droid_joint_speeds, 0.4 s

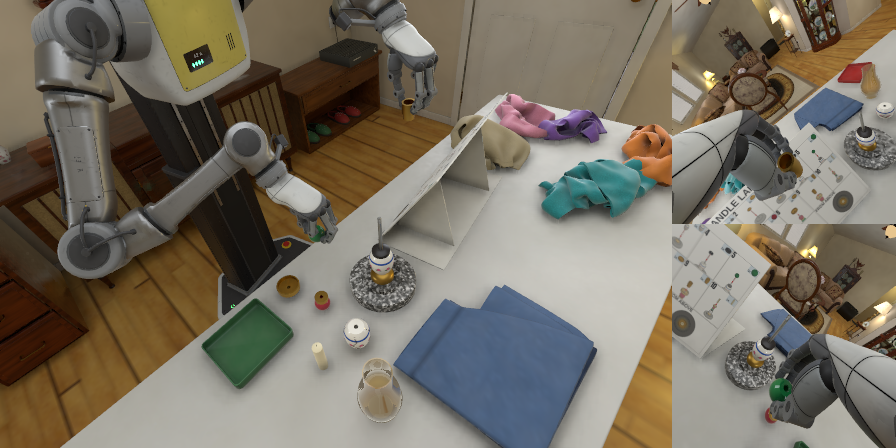R joints 15 39 -48 133 5 -91 63, 489 -180 964, 1 0 -100, 100 0 1, 30, tips 15 26 134, 26 71 135, 7 73 135, -11 47 60. L joints 68 53 -68 130 45 -80 76, 586 83 1145, 0 0 -100, -96 30 0, 20, tips 16 -33 134, 26 -71 135, 7 -68 135, -11 -47 60. Torso joints 864. Camera 848 -564 1492, -44 56 -70, 85 51 -12

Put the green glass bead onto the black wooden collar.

[0.52, -0.19, 0.16, -0.19, 0.38, -0.30, -0.06, 0.85, 0.000, 0.000, 0.000, 0.000, 0.000, 0.000, 0.000, 0.000, 0.000, 0.000, 0.000, 0.000, 0.00, 0.00, 0.00, 0.01, 0.00, 0.00, 0.01, 0.95, 0.000, 0.000, 0.000, 0.000, 0.000, 0.000, 0.000, 0.000, 0.000, 0.000, 0.000, 0.000, 0.001]
